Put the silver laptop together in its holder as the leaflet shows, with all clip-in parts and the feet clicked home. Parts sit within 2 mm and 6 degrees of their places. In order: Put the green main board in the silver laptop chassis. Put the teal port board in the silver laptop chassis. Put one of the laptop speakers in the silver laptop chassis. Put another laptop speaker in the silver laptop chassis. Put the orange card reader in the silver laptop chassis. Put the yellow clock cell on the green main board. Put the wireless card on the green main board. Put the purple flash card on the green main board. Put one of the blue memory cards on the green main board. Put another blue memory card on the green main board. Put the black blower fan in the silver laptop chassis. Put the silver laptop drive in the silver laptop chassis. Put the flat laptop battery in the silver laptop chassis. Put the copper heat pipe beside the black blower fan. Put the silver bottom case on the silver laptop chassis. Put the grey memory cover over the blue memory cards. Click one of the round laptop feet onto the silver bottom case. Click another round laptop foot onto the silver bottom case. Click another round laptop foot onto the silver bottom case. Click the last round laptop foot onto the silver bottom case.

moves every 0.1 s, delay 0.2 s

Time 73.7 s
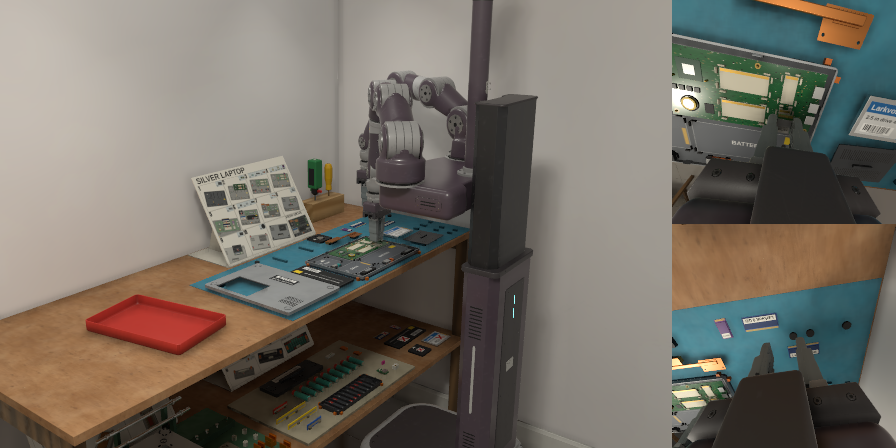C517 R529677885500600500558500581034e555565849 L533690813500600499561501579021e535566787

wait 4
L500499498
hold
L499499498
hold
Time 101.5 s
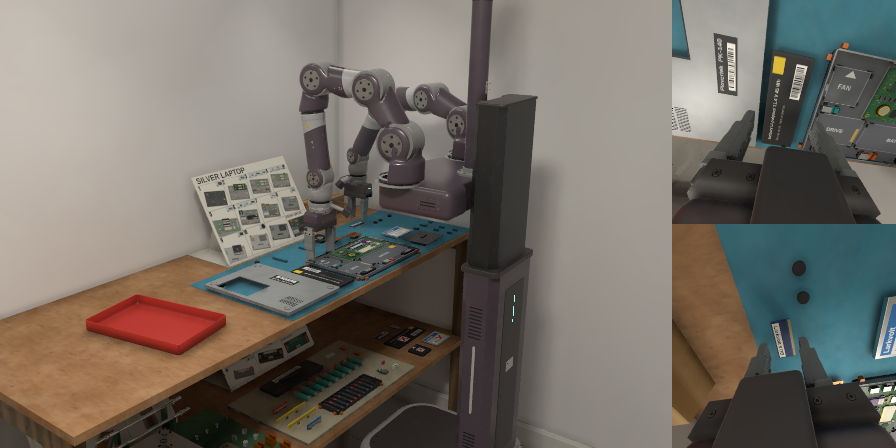C517 R519690879500600500579500439042e548577846 L489677744500600500561500579080e489549744

R501510499
R501505499
hold
hold
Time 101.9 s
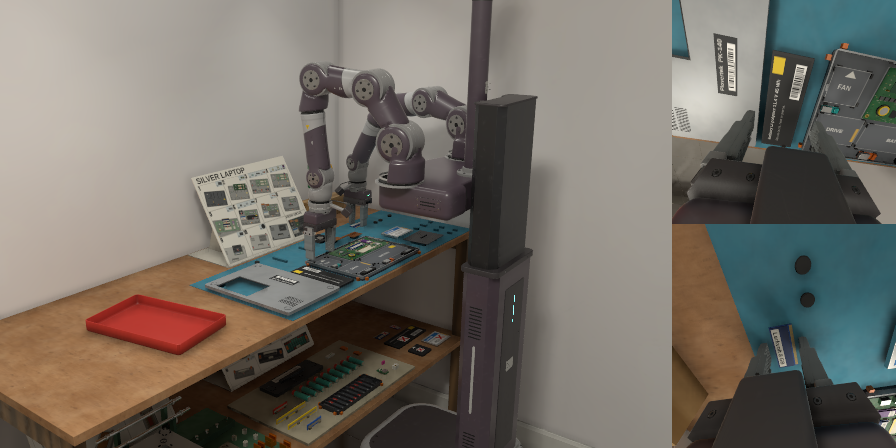C517 R518695879500600500579500439041e547583847 L489677744500600500561500579080e489549744

hold
R501500499500500500479
hold
hold
hold
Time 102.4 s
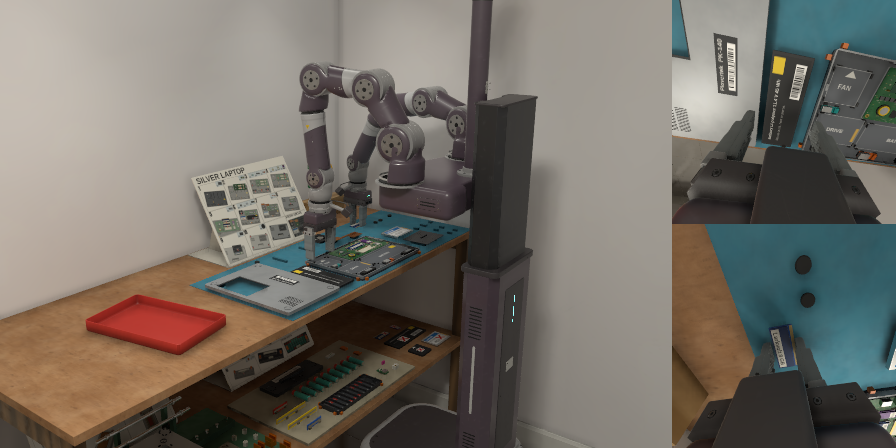C517 R518695879500600500579500439029e548583847 L489677744500600500561500579080e489549744

R501494499
R501485499
R501473496500495500500
R501466488500487500500
R501469480499477500500
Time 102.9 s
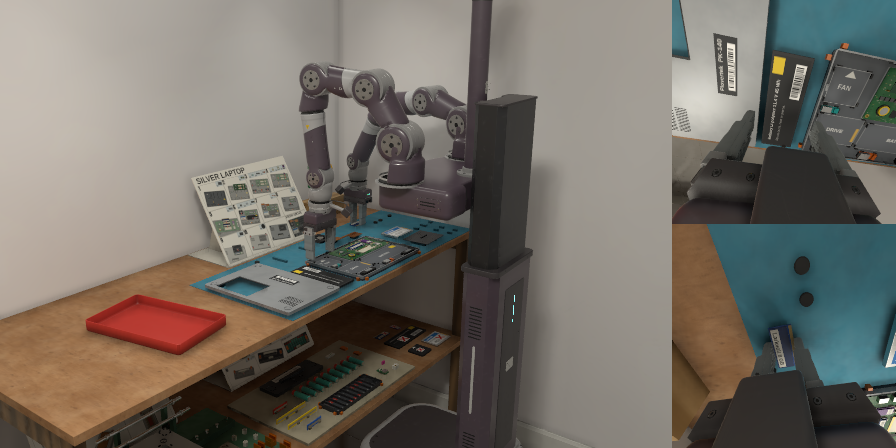C517 R519693879500600500579500439029e548581846 L489677745500600500561500579080e489549744

R502482473499470500500
R502493470499466500500
R502498469499464500500
R503499469499464500500
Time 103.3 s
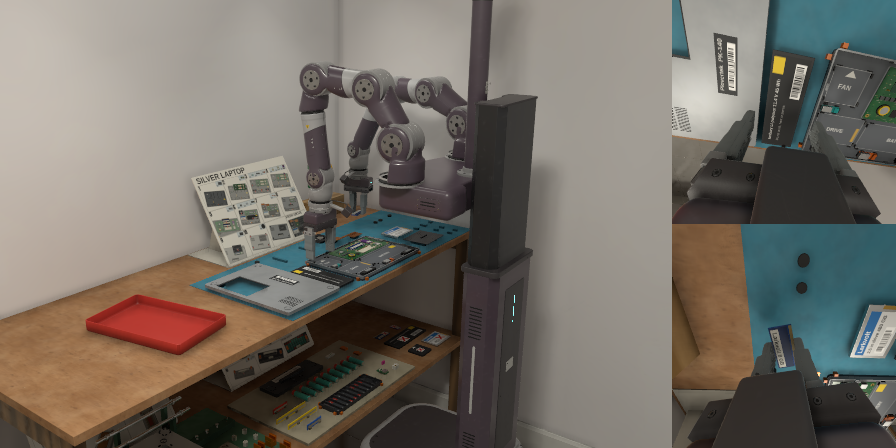C517 R519682872499600500593501464029e548568842 L489677744500600500561500579080e489549744

R503499469500464500500
R502499469500464500500
R502499469500465500500
R502499470499465500500
